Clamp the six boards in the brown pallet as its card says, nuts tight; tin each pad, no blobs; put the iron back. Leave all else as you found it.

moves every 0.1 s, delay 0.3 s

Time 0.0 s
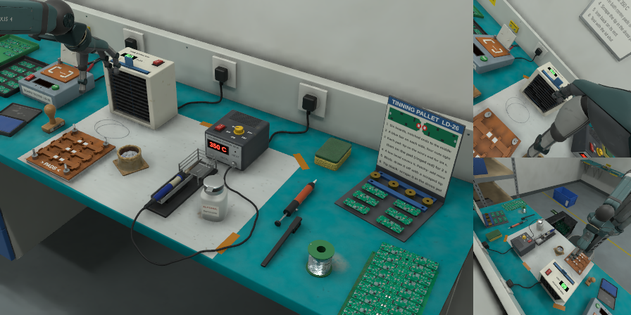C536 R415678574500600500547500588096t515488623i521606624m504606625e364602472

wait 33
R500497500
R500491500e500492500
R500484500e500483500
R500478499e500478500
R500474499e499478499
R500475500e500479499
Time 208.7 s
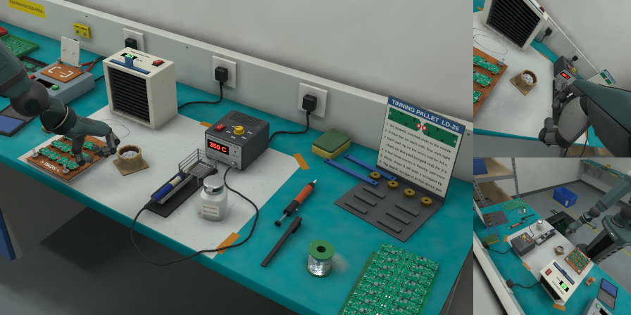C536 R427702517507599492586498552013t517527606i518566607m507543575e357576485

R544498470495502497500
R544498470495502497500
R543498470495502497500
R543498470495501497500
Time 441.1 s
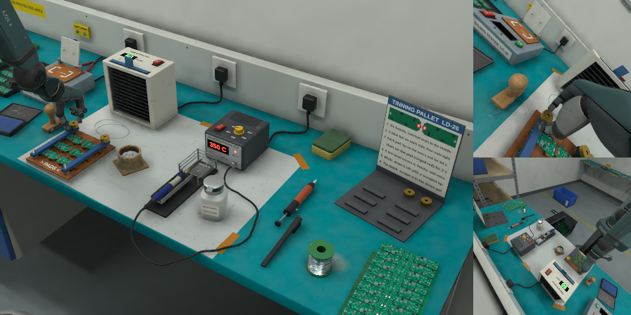C536 R391717584500600500552500585017t514524625i518567626m506544570e362583528

Rt500510499i500491499
Rt507510499i495490498
Rt507509499i494491498
Rt507504500i495494498
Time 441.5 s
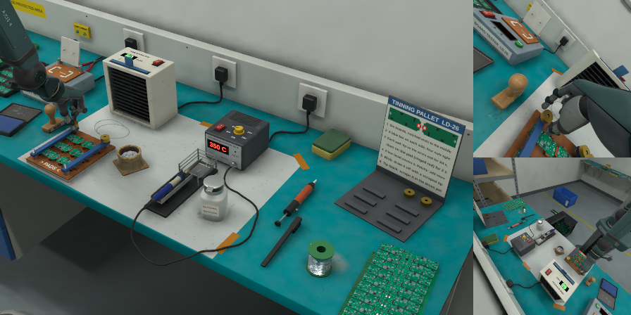C536 R391717584500600500552500585004t500533624i531559625m506544570e362583528

Rt507504500
Rt509503499i495495497
Rt510504498i494495497
Rt510504498i493495497
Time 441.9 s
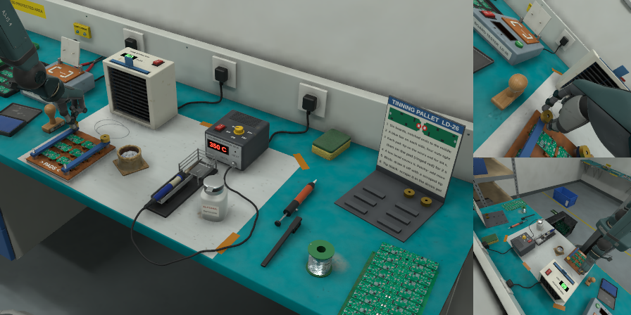C536 R391717584500600500552499585002t503534624i527558626m506544570e362583528

Rt511505498i493494498
Rt510507498i494493498
Rt509508498
Rt507509498
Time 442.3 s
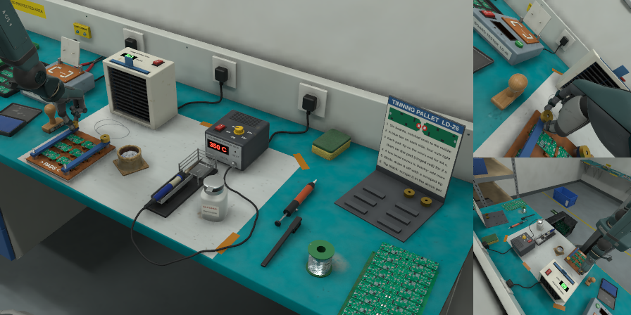C536 R391717584500600500552500585008t509530624i520562625m506544570e362583528

Rt503497500i498502500
Rt503494500i499505500
Rt500495500
Rt494497500i506503500
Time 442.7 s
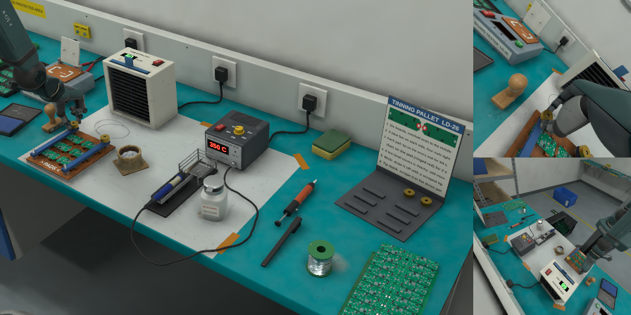C536 R391717584500600500552500585010t515529624i516563626m506544570e362583528

Rt486502500i512498500
Rt484506500i515494500
Rt488508500i510492500
Rt497509499i503492499
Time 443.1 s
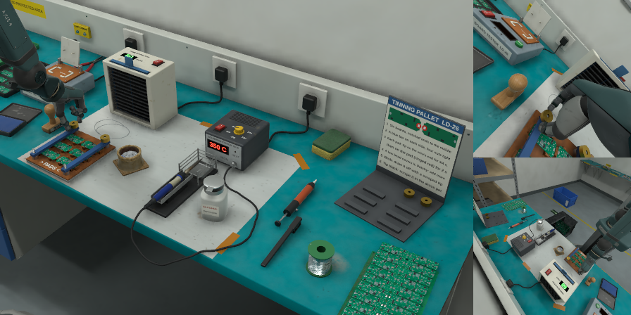C536 R391717584500600500552500585017t511524625i521567626m506544570e362583528

Rt504510499i496490498
Rt508510499i494490497
Rt508505500i496493498
Ri496494498
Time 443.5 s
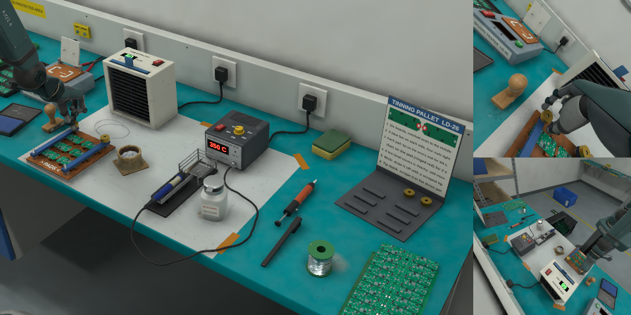C536 R391717584500600500552500585002t501534624i529558625m506544570e362583528

Rt508504499i495495498
Rt509504499i494495498
Rt510504498i493495497
Rt511505498i494494497
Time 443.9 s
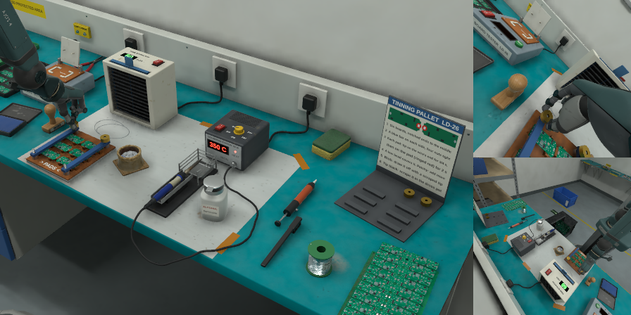C536 R391717584500600500552500585002t504534624i527558626m506544570e362583528

Rt511506498i494493497
Rt510508498i495492498
hold
Rt504499500i498501500
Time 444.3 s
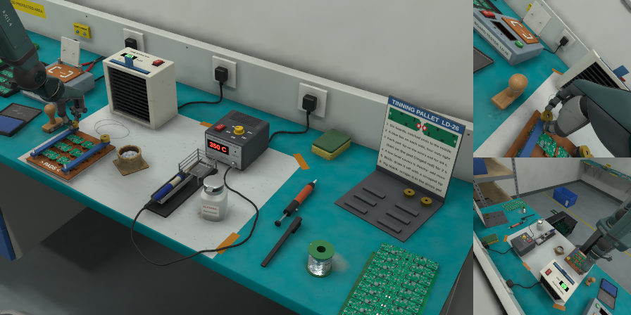C536 R391717584500600500552500585009t510529624i519562626m506544570e362583528

Rt503496500i499504500
Rt501495500i499505500
Rt496497500i503503500
Rt489500500i510500500
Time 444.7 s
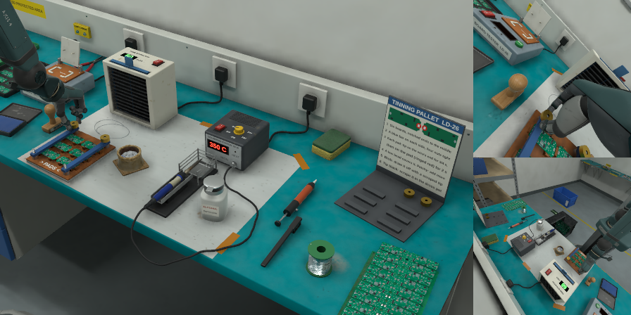C536 R391717584500600500552500585012t516527625i515564626m506544570e362583528

Rt484505499i514495499
Rt486507499i514493499
Rt493508499i506492499
Rt502509500i499491499
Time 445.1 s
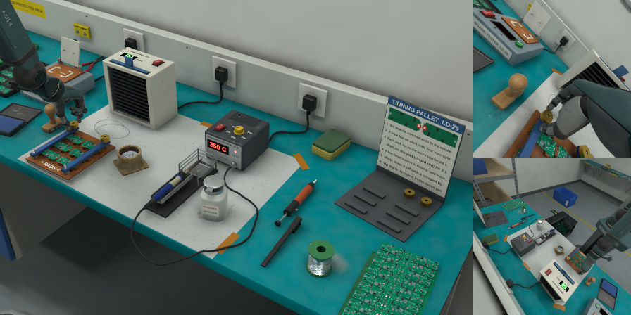C536 R391717584500600500552500585015t507525625i524566626m506544570e362583528

Rt507510500i494490498
Rt509507500
hold
Rt508504499i496494498
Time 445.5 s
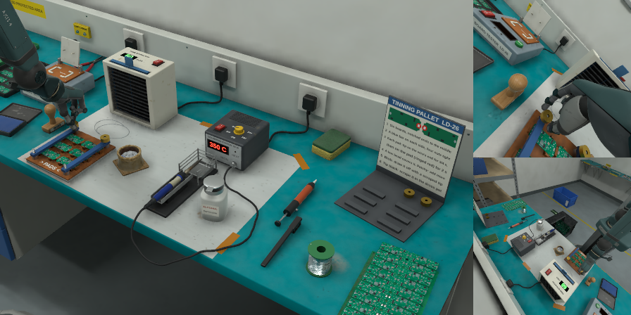C536 R391717584500600500552500585002t502534624i529557625m506544570e362583528

Rt508504499i494494498
Rt510504498i493495497
Rt511505498i493495497
Rt511506498i493494497
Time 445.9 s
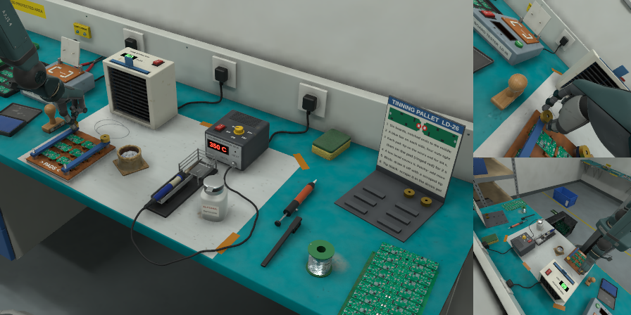C536 R391717584500600500552499585003t504533624i527559626m506544570e362583528

Rt511508498i494492497
Rt510509498
Rt506500500i498500500
Rt504497500i500503500
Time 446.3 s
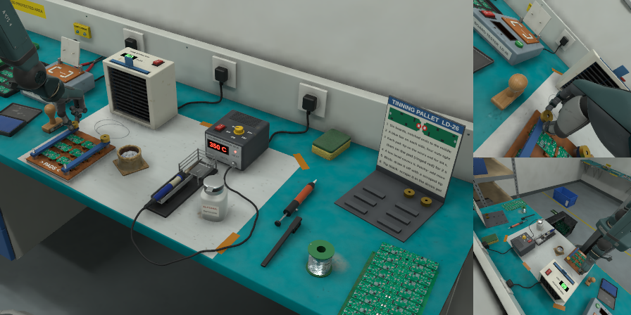C536 R391717584500600500552500585010t511529624i517563625m506544570e362583528

Rt503495500i500504500
Rt499496500i501503500
Rt492499500i507501500
Rt485503500i512497500
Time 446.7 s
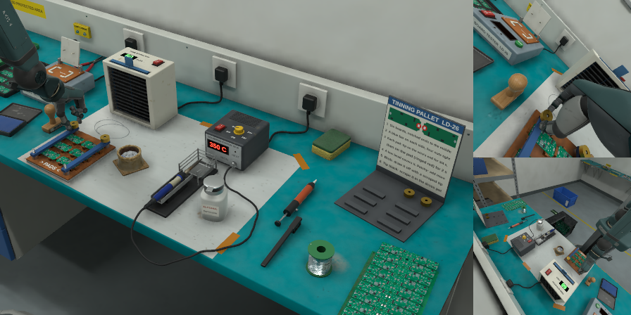C536 R391717584500600500552500585014t517526625i515566625m506544570e362583528

Rt484507500i514493500
Rt490508500i509492500
Rt499509499i502492499
Rt506510499i496490498
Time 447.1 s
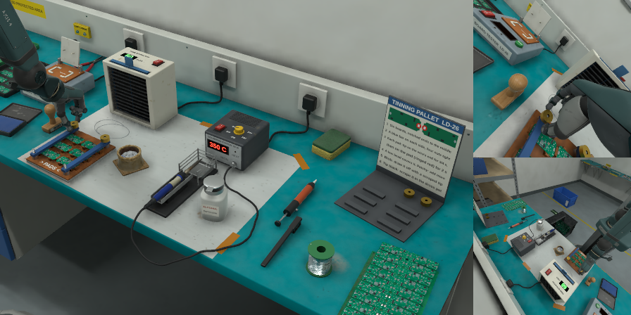C536 R391717584500600500552500585013t504526625i527564626m506544570e362583528

Rt508510499i494490498
Rt507505500i495493498
Rt508504500
Rt509504499i495494497
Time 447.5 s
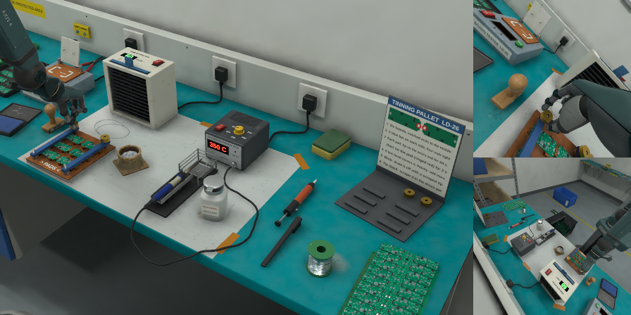C536 R391717584500600500552500585001t502535624i529557626m506544570e362583528

Rt509505498i494495497
Rt510505498i493494497
Rt510506498i493494497
Rt510507498i493493497
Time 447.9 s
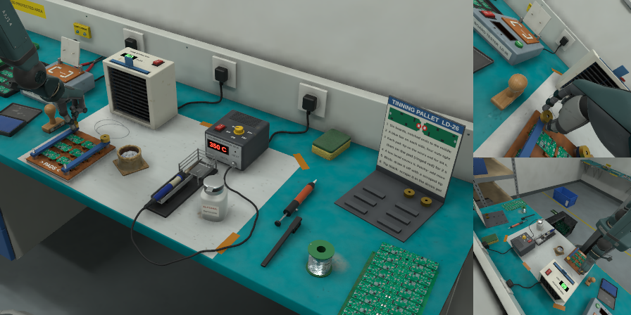C536 R391717584500600500552500585005t506532624i526560626m506544570e362583528

Rt509508497
Rt508509498
Rt504498500i499502500
Rt502495500i499505500
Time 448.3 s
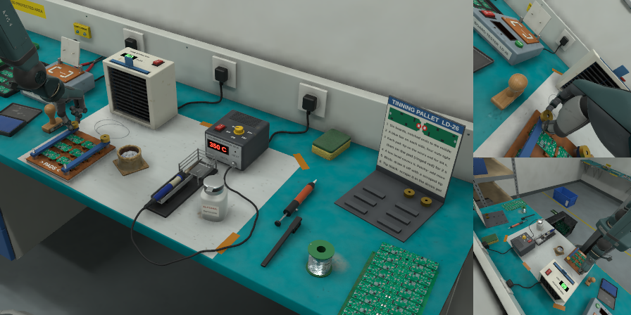C536 R391717584500600500552500585009t514529624i516563625m506544570e362583528

Rt500495500
Rt494497500i504503500
Rt488501500i511499500
Rt484505500i515494500
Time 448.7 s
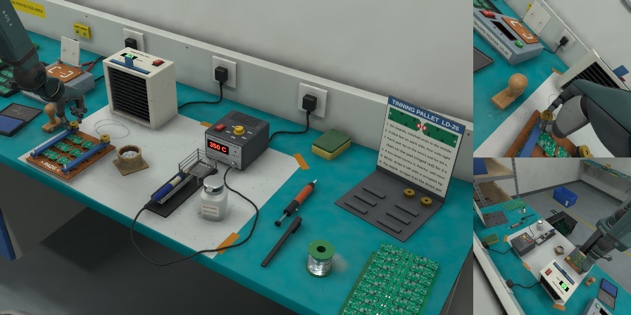C536 R391717584500600500552500585015t517526624i515566625m506544570e362583528

Rt487508500i512492500
Rt495509499i505492499
Rt503510499i498491498
Rt508510499i494490498
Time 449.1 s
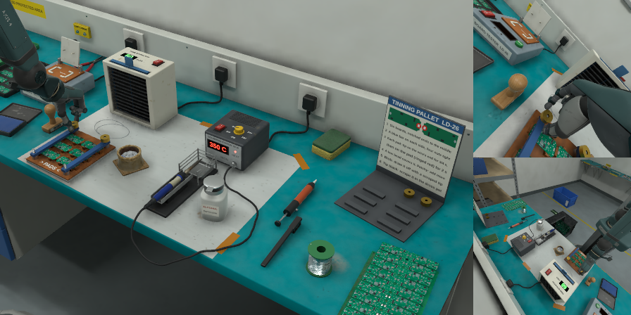C536 R391717584500600500552500585011t501528625i529563626m506544570e362583528

Rt508505500i495493499
Rt507504500
Rt508504499i495495497
Rt509504499i494495497
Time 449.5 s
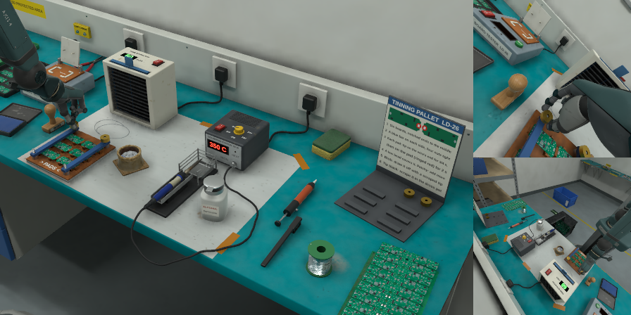C536 R391717584500600500552499585001t503535624i528557626m506544570e362583528

Rt510504498i493495497
Rt511505498i494494497
Rt511506498i494493498
Rt510507498i495492498
